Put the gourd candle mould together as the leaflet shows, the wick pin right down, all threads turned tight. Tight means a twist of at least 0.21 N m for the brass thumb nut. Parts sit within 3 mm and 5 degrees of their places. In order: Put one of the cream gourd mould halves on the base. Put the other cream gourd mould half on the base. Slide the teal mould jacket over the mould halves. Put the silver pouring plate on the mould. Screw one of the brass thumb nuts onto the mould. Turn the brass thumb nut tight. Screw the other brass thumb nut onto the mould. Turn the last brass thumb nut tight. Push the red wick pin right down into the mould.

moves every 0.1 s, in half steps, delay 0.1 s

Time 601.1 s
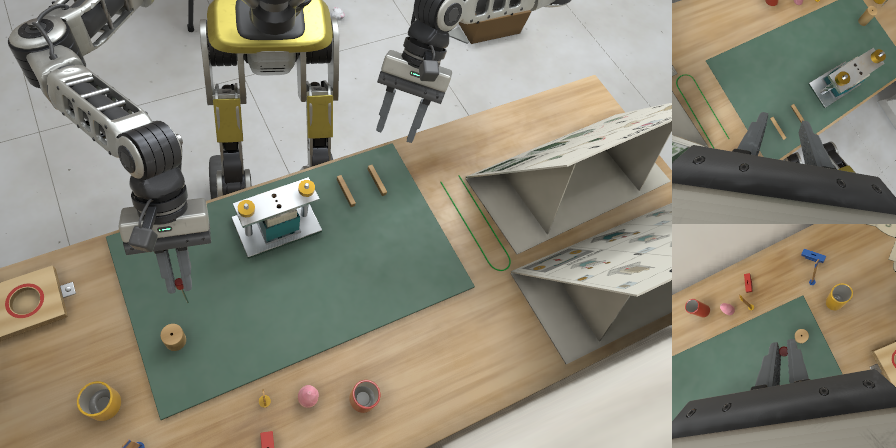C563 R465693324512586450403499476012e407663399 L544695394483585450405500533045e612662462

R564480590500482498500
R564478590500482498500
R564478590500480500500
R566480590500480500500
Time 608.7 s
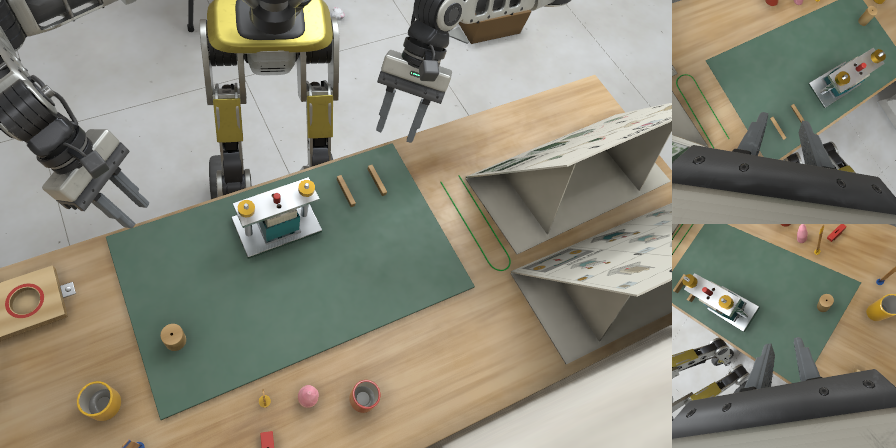C563 R442695349548585480461500408029e378672417 L544695394483585450405500533045e613662462

hold
hold
hold
hold
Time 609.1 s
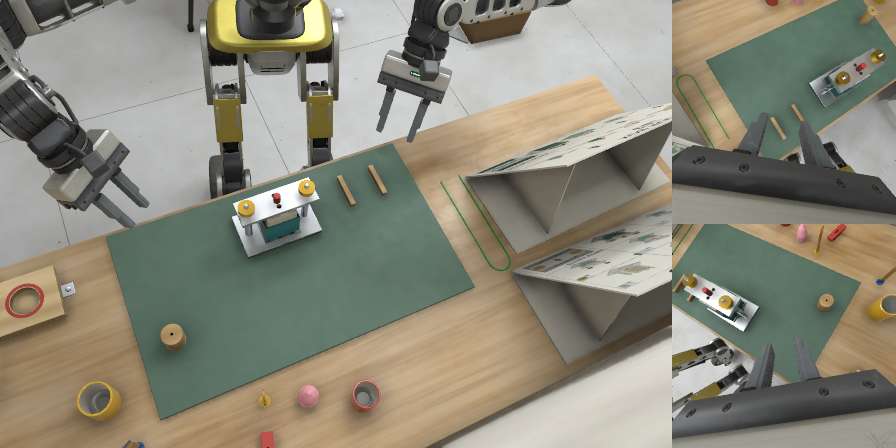C563 R442695349548585480461500408029e378672417 L544695394483585450405500533045e613662462

hold
hold
hold
hold
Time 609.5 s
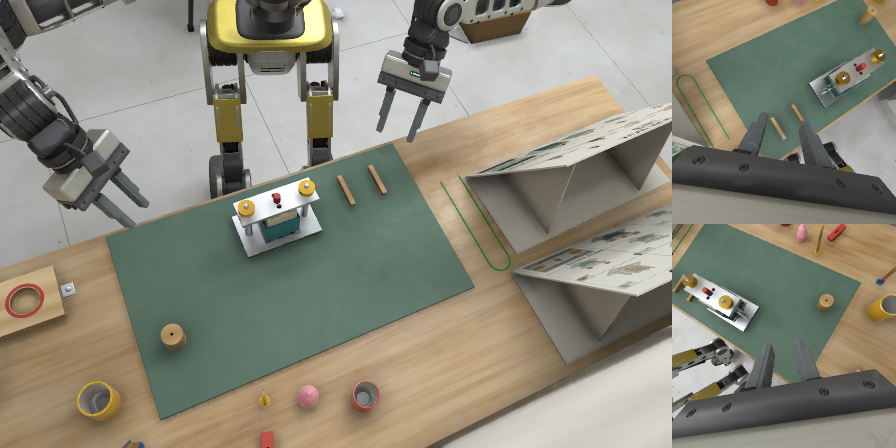C563 R442695349548585480461500408029e378672417 L544695394483585450405500533045e613662462

done
